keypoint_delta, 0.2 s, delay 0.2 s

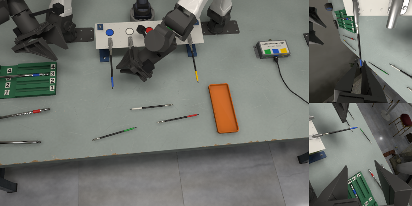R -253 747 511, 43 75 -50, -19 -47 -86, 75. L -67 799 490, -76 56 -33, 64 74 -20, 17. Camera 940, 5 91 42, 100 -5 0

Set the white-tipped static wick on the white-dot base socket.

R500500500500500500500500500 L517510463511517516506528549
